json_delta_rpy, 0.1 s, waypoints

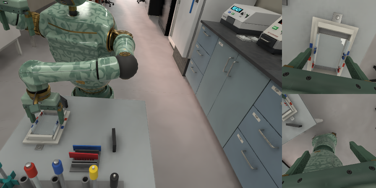R 341 -153 276, 0 0 -100, 0 -100 0, 110. L 569 90 40, 0 0 -100, 27 -96 0, 94. Base. Camera 955 480 559, -79 -10 -60, -22 97 13

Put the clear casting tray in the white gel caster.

{"right": {"position": {"x": -0.3, "y": 0.6, "z": -0.2}}, "left": {"position": {"x": 0.5, "y": -0.1, "z": -2.0}, "rotation": {"roll": -0.2, "pitch": 0.1, "yaw": -0.5}}, "base": {"forward": -0.3, "left": 0.4, "turn_left": 0.0}}
